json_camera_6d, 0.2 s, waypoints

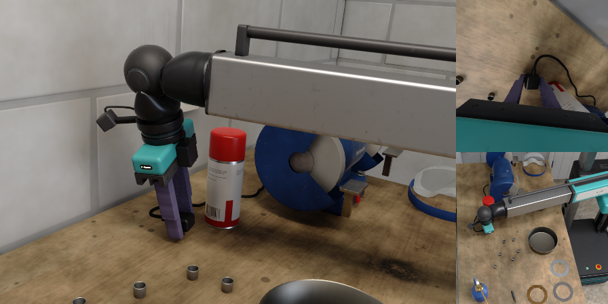R -80 118 746, 10 86 50, 29 -51 81, 40. Camera 376, 7 -95 -31
{"arm": {"position": [-0.080, 0.118, 0.746], "rotation": [-0.950, -0.067, 0.304, 0.294, -0.511, 0.808], "gripper": 0.040}}

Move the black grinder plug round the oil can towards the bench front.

{"arm": {"position": [-0.069, 0.114, 0.738], "rotation": [-0.970, -0.045, 0.240, 0.229, -0.517, 0.825], "gripper": 0.030}}
